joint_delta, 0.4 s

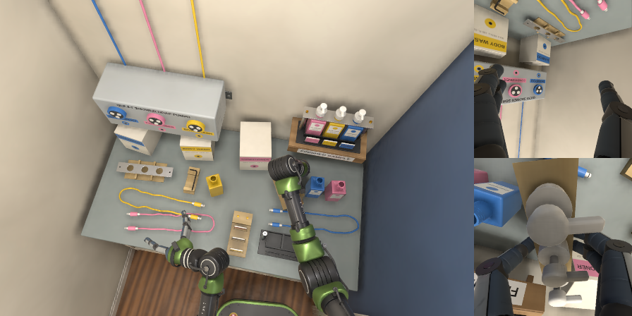R joints -22 42 62 -41 -97 -96, 709 -51 974, 10 3 -99, -37 93 -1, 44, tips 0 -30 144, 12 31 146, -12 31 146. L joints -5 -12 133 -71 -100 -48, 460 378 1057, 67 57 -47, -65 76 0, 126, tips 0 75 145, 12 -74 147, -12 -74 147. Torso joints 654. Base. Camera 285 117 2173, 38 4 -93, 9 -100 -1

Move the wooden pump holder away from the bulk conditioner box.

R511524409500548553485t500523493i500481495m500481495 L500499501500500500500
